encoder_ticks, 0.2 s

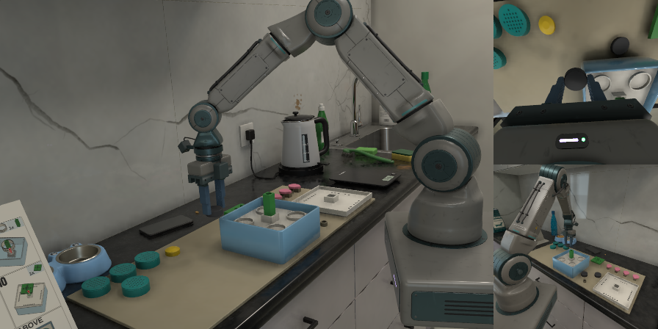R joints 24 34 24 99 -17 51 32, 579 -58 131, 0 0 -100, -42 -91 0, 42. Torso joints 554. Base. Camera 260 975 506, 21 -95 -25, -98 -20 -7
2320,2437,2318,3174,1857,2623,2413,42,554,0,0,2048

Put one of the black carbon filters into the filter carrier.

2378,2377,2321,3268,1874,2588,2366,31,554,0,0,2048
